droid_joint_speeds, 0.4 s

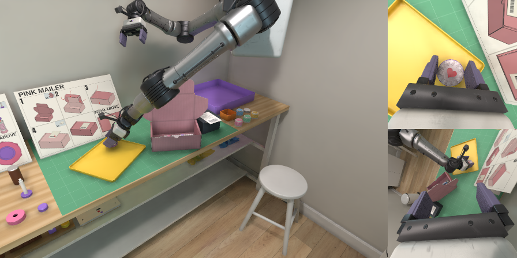R joints 51 39 -43 105 -87 80 -18, 515 -128 445, 1 70 -71, 94 -25 -23, 94. L joints 52 12 -103 57 10 -51 -76, 604 107 47, 67 13 -73, 19 -98 0, 56. Torso joints 635. Base. Camera 205 1009 664, 1 -86 -51, -100 -3 3

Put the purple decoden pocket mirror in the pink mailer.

[0.00, 0.00, 0.00, 0.00, 0.00, 0.00, 0.00, 0.00, 0.08, 0.28, -0.06, 1.02, -0.07, -0.71, 0.17, 0.52, -0.002, 0.000, 0.000, 0.000]
